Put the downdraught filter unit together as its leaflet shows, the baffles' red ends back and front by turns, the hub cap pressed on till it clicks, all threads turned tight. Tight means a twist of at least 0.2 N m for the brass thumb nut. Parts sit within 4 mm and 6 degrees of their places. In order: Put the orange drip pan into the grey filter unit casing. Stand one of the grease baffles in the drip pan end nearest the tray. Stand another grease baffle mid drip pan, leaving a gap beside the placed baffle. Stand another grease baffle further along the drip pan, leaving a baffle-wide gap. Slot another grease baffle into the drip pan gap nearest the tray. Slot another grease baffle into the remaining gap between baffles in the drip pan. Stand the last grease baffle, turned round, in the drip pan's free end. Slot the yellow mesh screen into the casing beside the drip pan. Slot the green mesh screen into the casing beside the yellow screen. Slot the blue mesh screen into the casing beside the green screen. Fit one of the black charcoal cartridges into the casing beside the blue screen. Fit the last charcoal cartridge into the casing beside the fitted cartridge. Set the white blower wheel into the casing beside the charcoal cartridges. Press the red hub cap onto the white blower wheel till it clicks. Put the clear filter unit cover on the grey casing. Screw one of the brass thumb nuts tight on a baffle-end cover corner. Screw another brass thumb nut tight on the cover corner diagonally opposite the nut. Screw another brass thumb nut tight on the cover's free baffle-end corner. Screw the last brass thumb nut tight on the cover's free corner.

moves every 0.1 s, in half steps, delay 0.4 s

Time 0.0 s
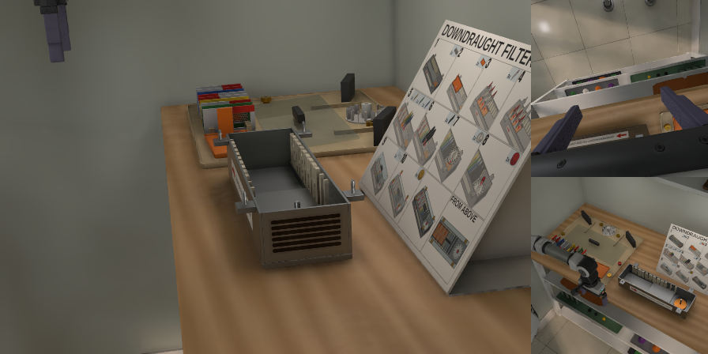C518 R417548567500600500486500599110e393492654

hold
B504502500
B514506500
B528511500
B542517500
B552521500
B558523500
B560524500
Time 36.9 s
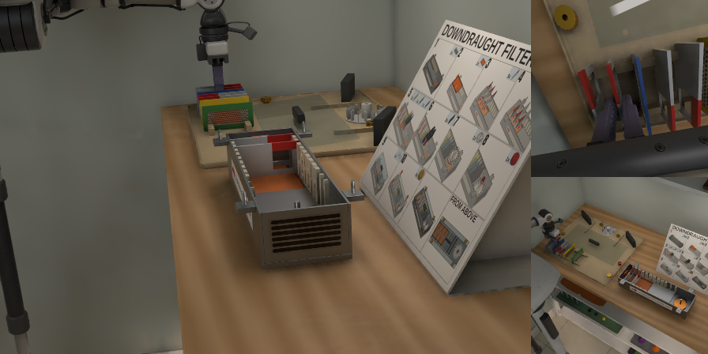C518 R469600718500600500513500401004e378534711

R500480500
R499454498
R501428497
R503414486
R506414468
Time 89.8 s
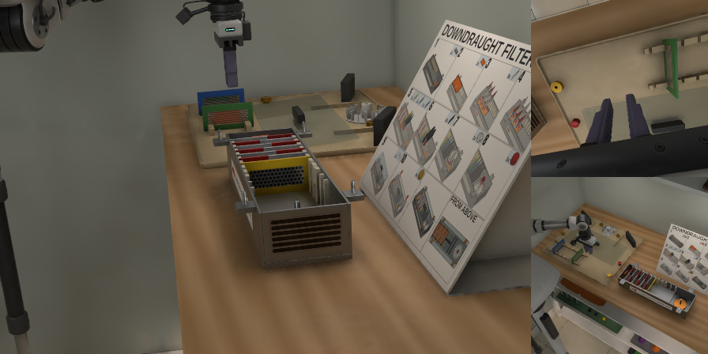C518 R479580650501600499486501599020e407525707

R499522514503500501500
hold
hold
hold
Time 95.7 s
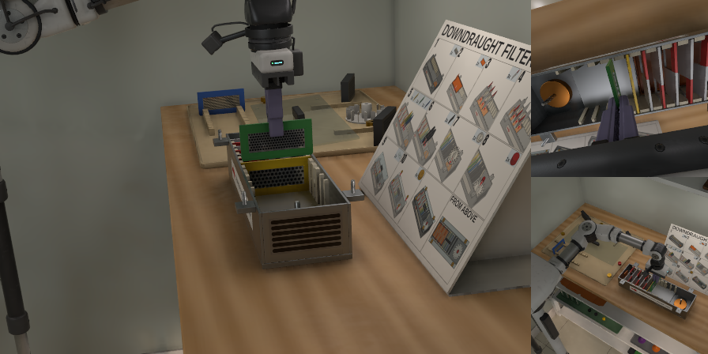C518 R500580541500600500486500599003e471519627

R500536500
R500544500
R500546500
R500540500
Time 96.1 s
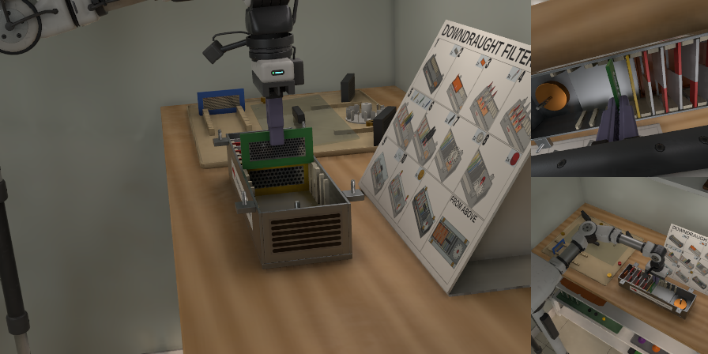C518 R500583541500600500486500599003e472520627

R500530500
R500520500
R500510500
R500504500
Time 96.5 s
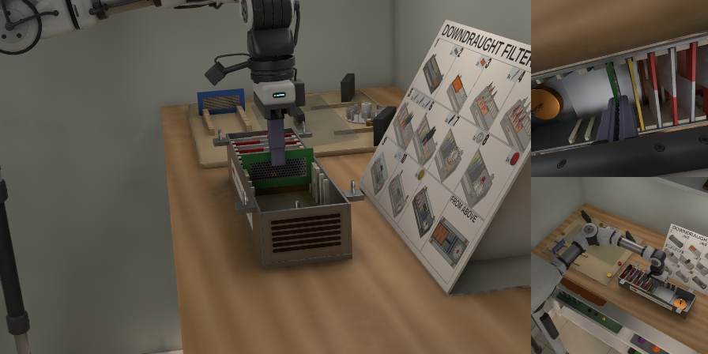C518 R500592541500600500486500599003e473524627

hold
hold
R500500500500500500510
hold
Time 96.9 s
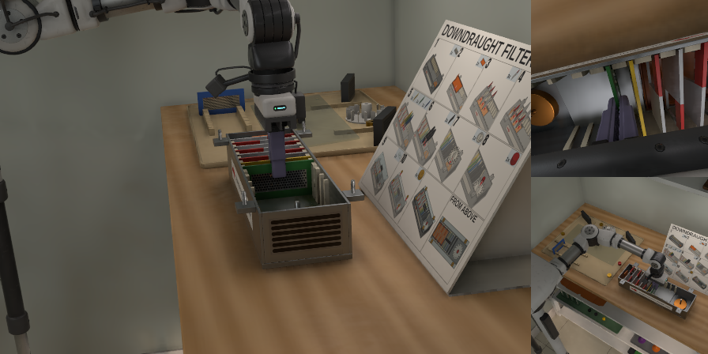C518 R500595541500600500486500599003e473527627

hold
hold
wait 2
R500492500
R500478500
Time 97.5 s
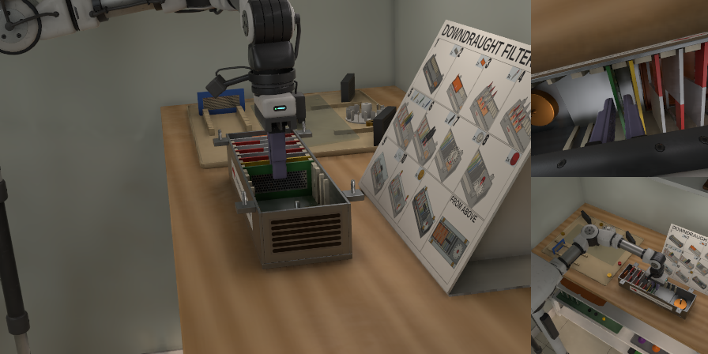C518 R500595541500600500486500599013e473527627

R500458500
R499440503
R496438521
R492452549500496500500
R486470581500480500507
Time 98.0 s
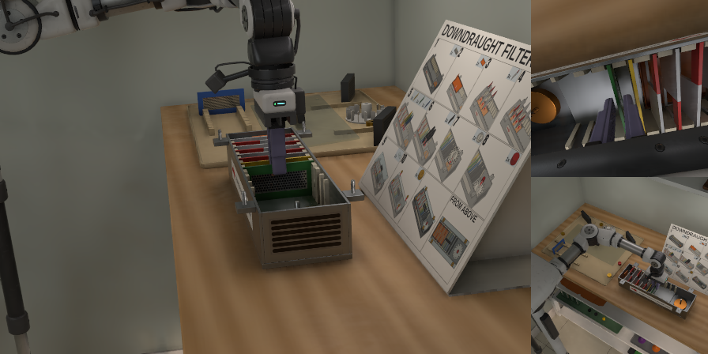C518 R500593541500600500486500599013e473526627

R481482607500454500500
R478488623500434500500
R476494631501424502500
R475498634499422503500
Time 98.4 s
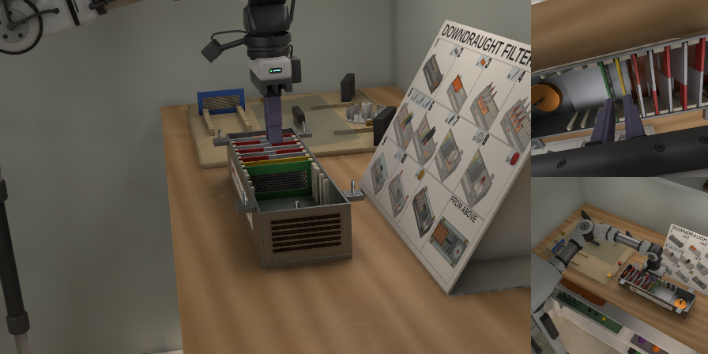C518 R499582547500600500484500599013e471520632

R476500636498420501500e431470614
R475502637500420500500
R475502637501420502500
R475502637501422502500e416512602
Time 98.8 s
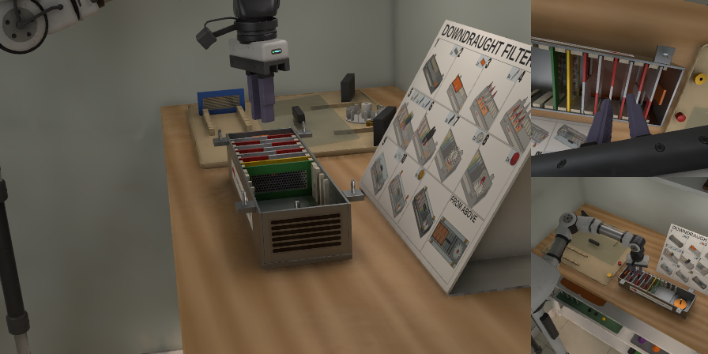C518 R494580571500600500443500582020e464515653

R476500636500422500500e411518596
R475500634500422500500
R475500634501422502500
R474500635501422502500
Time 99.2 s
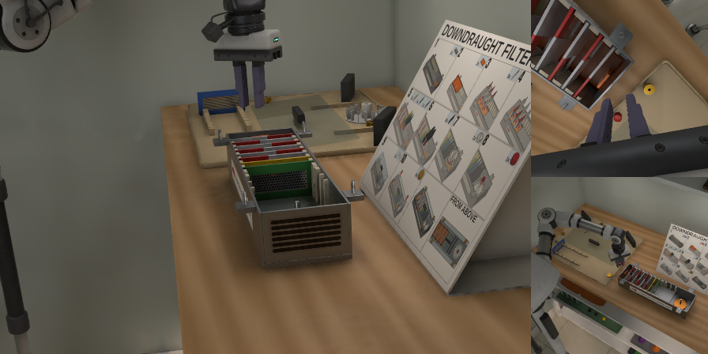C518 R490580599500600500408500540020e449509676

R475500637500422500500
R476500636500422500500
R476500636500422500500e399508537
R475500634500422500500e405528536
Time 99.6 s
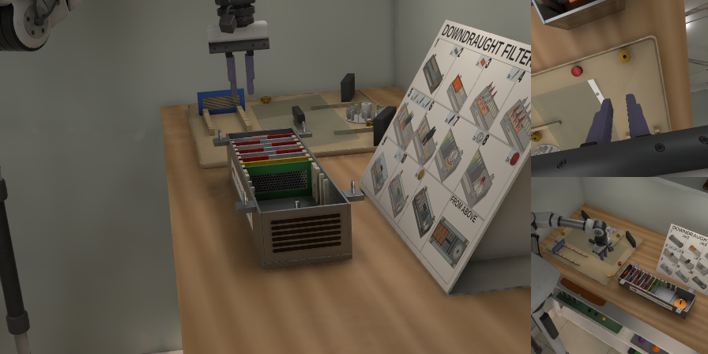C518 R485580626500600500401500486020e430511693

R475500637500422500500e412526528
R475500637501422502500
R475500634501422502500
R475502634500422500500
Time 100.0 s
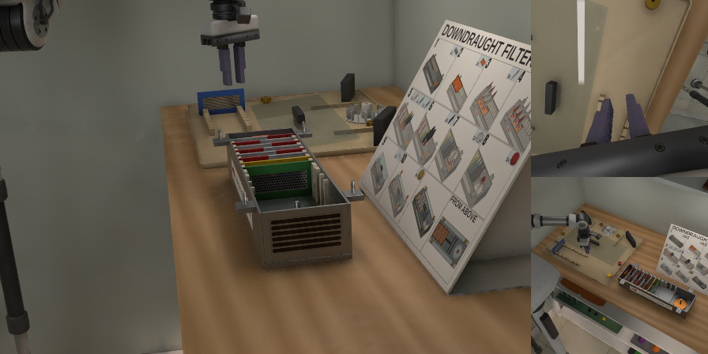C518 R480580653500600500423500437020e408510703

R475504634502422499500
R477510628502432499500
R479516613502448499500
R484526589500468500500
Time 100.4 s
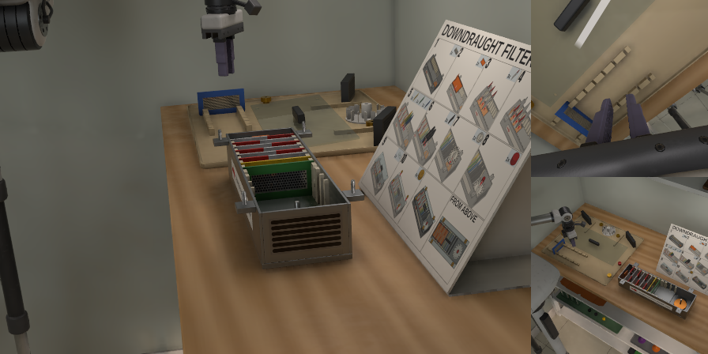C518 R475580680500600499467499406020e391512707

R489536560
R495536534
R498522513503500501500
R499508503
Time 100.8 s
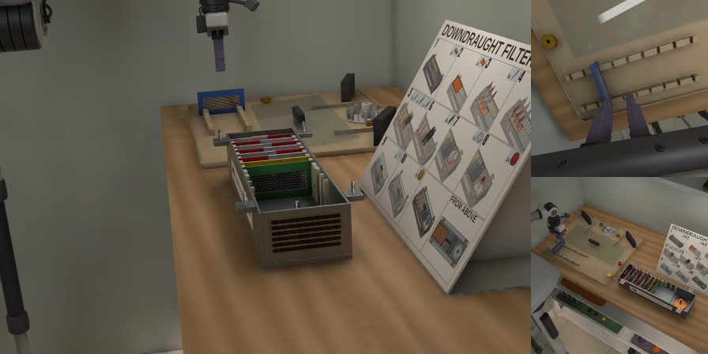C518 R471582704500600500510500401020e381513707

hold
R500500500
hold
hold
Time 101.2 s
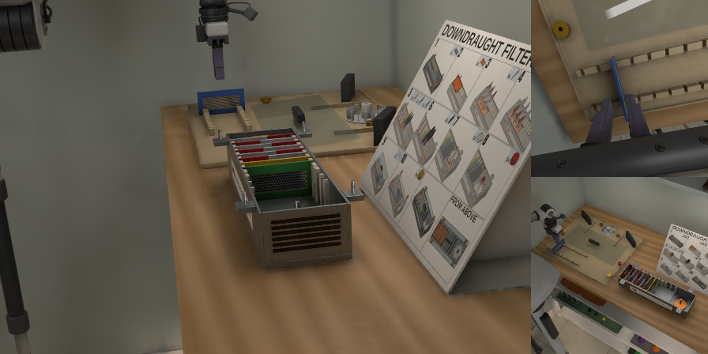C518 R470588711500600500513500401020e380517708

R500514500
R500528500
R499542498
R500546500
R500544500
R500534500
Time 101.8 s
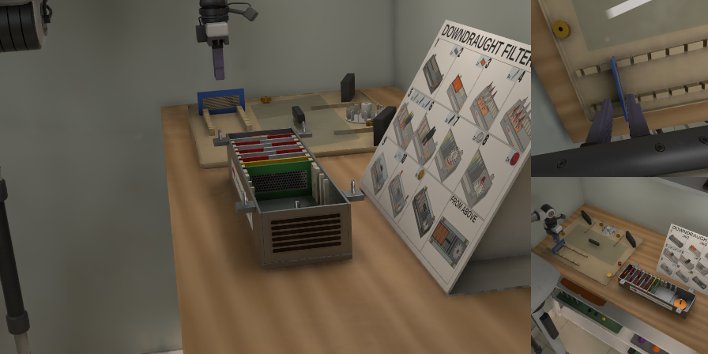C518 R470589711500600500513500401020e380517708

hold
R500506500
hold
hold
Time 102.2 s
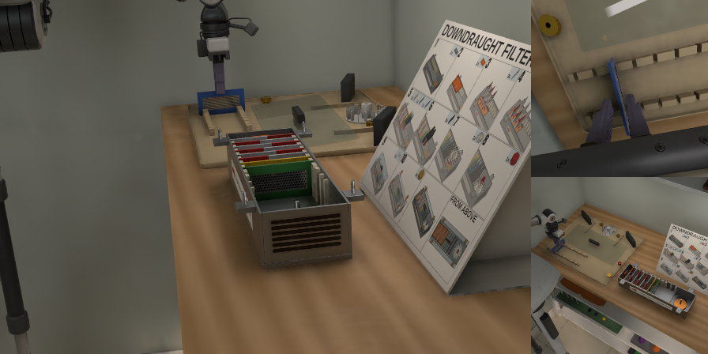C518 R470597711500600500513500401020e381521709

R500500500500500500480
hold
hold
hold
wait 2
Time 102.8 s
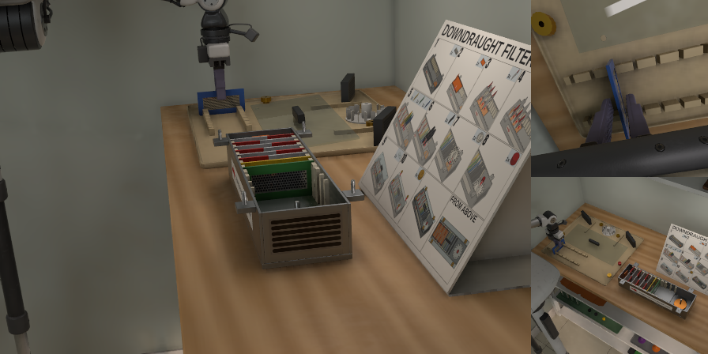C518 R470600710500600500513500401020e381522710

R500492500
R500478500
R500454500
R501430497
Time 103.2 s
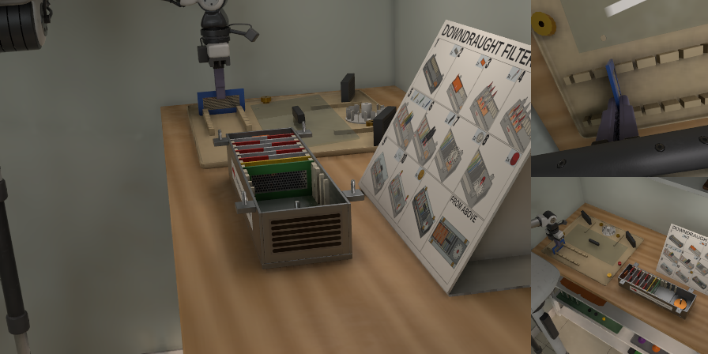C518 R470600710500600500513500401003e381522710

R502414485
R505414466
R510426443
R517442415e514472492
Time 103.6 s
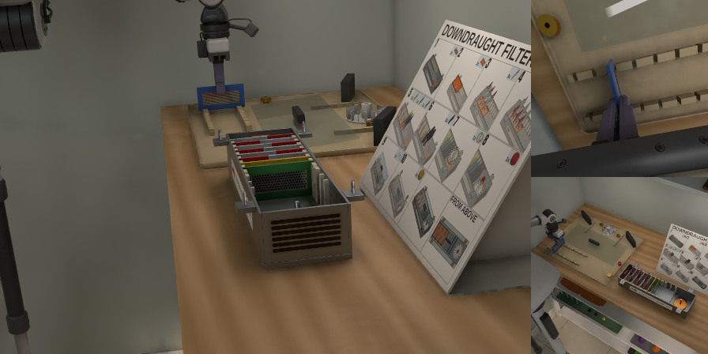C518 R470595711500600501513501401003e381520709

R520458390e531500500
R525474371e543506502
R526488361
R527496355
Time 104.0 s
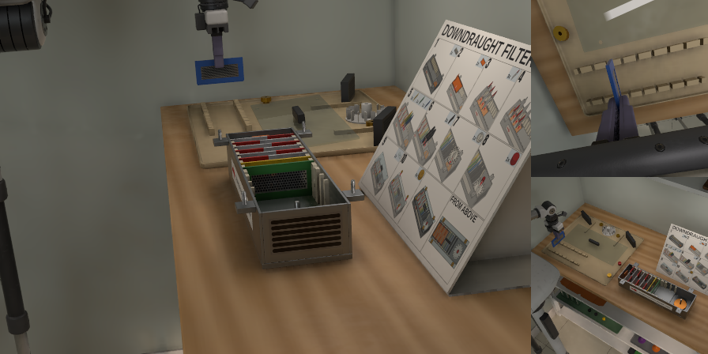C518 R471579704500600501513501401003e381511707

R527500355497500499500e579504492
R527500355e591522492
R526502356
R526500356
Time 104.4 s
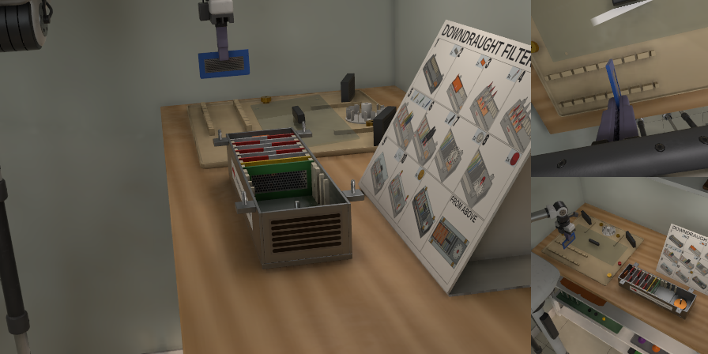C518 R475573680500600501513501401003e389510706

R526500356
R527500355e617512451
R527500355e620526444
R527500355
